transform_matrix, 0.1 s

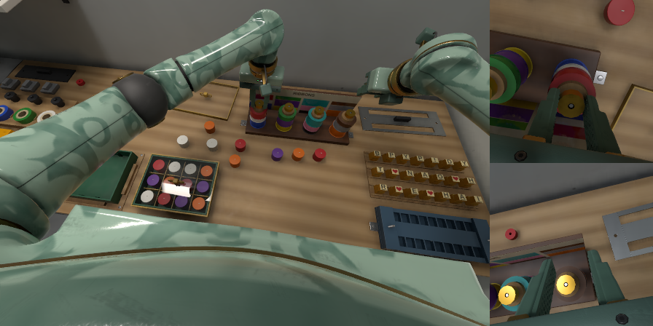R 567 -273 177, 57 1 -82, 1 -100 -1, 37. L 549 23 111, 0 -1 -100, 4 100 -1, 27. Base. Camera 121 8 568, 43 6 -90, 14 -99 0
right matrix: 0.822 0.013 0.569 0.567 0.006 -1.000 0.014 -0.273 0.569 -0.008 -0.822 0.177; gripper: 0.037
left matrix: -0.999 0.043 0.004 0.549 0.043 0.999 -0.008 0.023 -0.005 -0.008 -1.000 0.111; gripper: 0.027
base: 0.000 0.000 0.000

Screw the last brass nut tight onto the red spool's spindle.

right matrix: 0.823 0.013 0.568 0.567 0.006 -1.000 0.014 -0.273 0.569 -0.008 -0.823 0.177
left matrix: -0.988 0.156 0.002 0.549 0.156 0.988 0.000 0.024 -0.002 0.000 -1.000 0.110; gripper: 0.020
